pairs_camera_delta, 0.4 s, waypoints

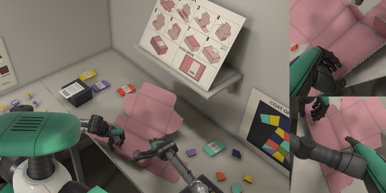R 48 268 1287, 1 76 65, -14 -64 76, 96, tips 122 1 31, 26 144 97, 4 153 102, -17 145 98, -40 123 86. L -129 223 1406, -7 79 61, -63 44 -64, 28, tips 15 -25 124, 21 -68 125, 3 -67 124, -12 -65 121, -28 -68 109. Base. Camera 1972, 0 -74 -68

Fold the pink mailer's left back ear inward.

R: position x=-48 y=-23 z=+16 rotation rx=-0.2 ry=+13.6 rz=+12.7 thumb thumb_x=+0 thumb_y=+1 thumb_z=+0 index index_x=+0 index_y=+0 index_z=+0 middle middle_x=+0 middle_y=+0 middle_z=+0 ring ring_x=+0 ring_y=+0 ring_z=+0 | L: position x=-26 y=-52 z=-22 rotation rx=+0.0 ry=+0.9 rz=+0.5 grip=+2 thumb thumb_x=+0 thumb_y=+1 thumb_z=+0 index index_x=+0 index_y=-1 index_z=+0 middle middle_x=+0 middle_y=-2 middle_z=+0 ring ring_x=+0 ring_y=-4 ring_z=+1 little little_x=+0 little_y=-3 little_z=+0 | base forward=+0 left=+0 turn_left=+0.0
